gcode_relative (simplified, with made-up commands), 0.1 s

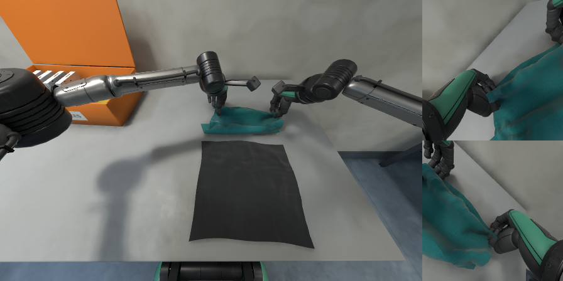R 579 -237 13, 1 -1 -100, 100 7 1, 3, tips 16 42 120, 21 59 123, 4 62 123, -13 61 122, -28 63 109. L 609 -33 15, 2 1 -100, -98 20 -2, 28, tips 15 -26 124, 21 -70 125, 4 -69 125, -13 -69 122, -28 -70 110. Base. Head 0 38. Camera 196 0 369, 60 0 -80, 0 -100 0

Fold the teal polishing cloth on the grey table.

T1 G91 G1 X0.0 Y0.0 Z0.0 A0.0 B0.0 C0.0 S11.9
T1 M100 (thumb) -0.4 -4.0 0.9
T1 M100 (index) 0.0 2.0 0.6
T1 M100 (middle) 0.0 1.7 1.1
T1 M100 (ring) 0.0 1.9 0.0
T1 M100 (little) 0.4 2.3 0.0
T2 G91 G1 X0.0 Y0.0 Z0.0 A0.0 B0.0 C0.0 S17.6
T2 M100 (thumb) 0.9 -10.4 -3.2
T2 M100 (index) -0.5 4.5 -1.2
T2 M100 (middle) 0.0 2.3 -1.2
T2 M100 (ring) 0.0 1.2 0.0
T2 M100 (little) 0.0 1.5 0.0
